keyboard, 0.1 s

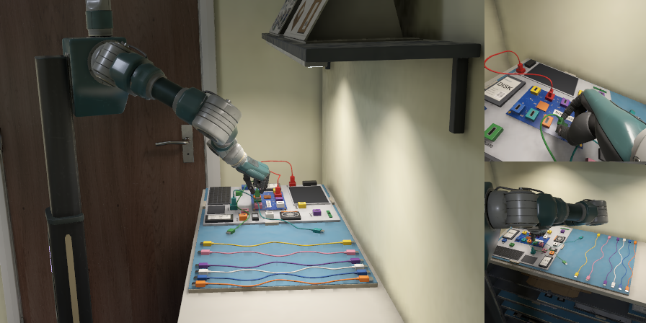R 33 522 1824, 0 93 36, 100 0 2, 4, tips 16 33 124, 16 60 125, 7 44 64, -10 43 56, -22 41 52. Camera 593, -1 23 97, 100 3 0

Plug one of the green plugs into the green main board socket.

> s1 k1 x4
